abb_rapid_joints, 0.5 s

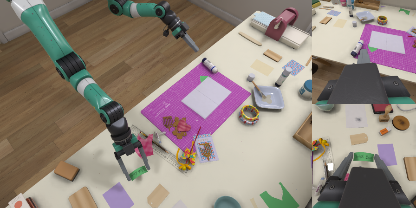R joints 25 38 53 -10 -53 16, 528 -484 63, 50 -39 -77, -61 -79 0, 67. L joints -2 17 90 10 -52 -3, 549 149 114, 80 -16 -57, -11 -99 13, 0. Torso joints 333. Base. Camera 683 -679 869, -21 51 -83, 92 38 0
T_ROB_R: MoveAbsJ [25.0,37.8,53.1,-10.4,-52.5,16.1], vmax, fine, tool0;
T_ROB_R: g_MoveTo 66.7;
T_ROB_L: MoveAbsJ [-1.8,16.7,89.9,10.0,-52.4,-2.8], vmax, fine, tool0;
T_ROB_L: g_MoveTo 0.0;
Set_torso [333.1];
Set_base [0.0,0.0,0.0];

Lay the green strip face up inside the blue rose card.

T_ROB_R: MoveAbsJ [25.0,37.8,53.2,-10.4,-52.5,16.1], vmax, fine, tool0;
T_ROB_L: g_MoveTo 0.1;
Set_base [6.6,21.4,0.0];
